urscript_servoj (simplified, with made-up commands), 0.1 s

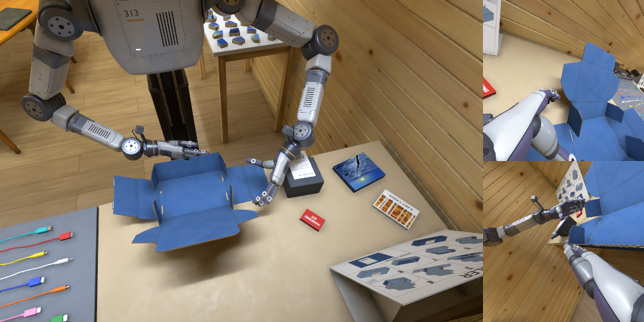R joints -8 36 -55 104 119 -31 -20, 190 48 861, -55 83 -11, 83 54 -14, 29, tips 55 104 74, 26 144 97, 5 153 102, -17 142 101, -40 123 85. L joints 28 63 -62 96 132 -27 -1, 462 191 898, -23 -86 -46, -96 13 25, 96, tips 15 23 116, 21 -118 116, 4 -121 115, -12 -123 111, -29 -119 90. Torso joints 793. Base. Camera 919 12 1646, -58 18 -80, 28 96 2
right: servoj([-0.1343, 0.6350, -0.9535, 1.8199, 2.0753, -0.5361, -0.3478])
right: rq_move(177)
right: set_thumb([0.055, 0.104, 0.074])
right: set_index([0.026, 0.144, 0.097])
right: set_middle([0.005, 0.153, 0.102])
right: set_ring([-0.017, 0.142, 0.101])
right: set_little([-0.040, 0.123, 0.085])
left: servoj([0.4884, 1.0997, -1.0869, 1.6757, 2.3062, -0.4635, -0.0256])
left: rq_move(0)
left: set_thumb([0.015, 0.023, 0.116])
left: set_index([0.021, -0.118, 0.116])
left: set_middle([0.004, -0.121, 0.115])
left: set_ring([-0.012, -0.123, 0.111])
left: set_little([-0.029, -0.119, 0.090])
set_torso([0.793])
set_base([0.000, 0.000, 0.0000])

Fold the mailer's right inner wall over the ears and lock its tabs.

right: servoj([-0.1365, 0.6335, -0.9513, 1.8171, 2.0777, -0.5389, -0.3524])
right: rq_move(178)
right: set_index([0.027, 0.144, 0.097])
right: set_ring([-0.017, 0.145, 0.097])
left: servoj([0.6165, 1.0225, -1.2521, 1.6357, 2.2144, -0.3108, 0.2049])
left: set_thumb([0.015, 0.021, 0.117])
left: set_index([0.021, -0.117, 0.117])
left: set_middle([0.004, -0.120, 0.116])
left: set_ring([-0.012, -0.124, 0.111])
set_base([0.000, 0.000, 0.0002])
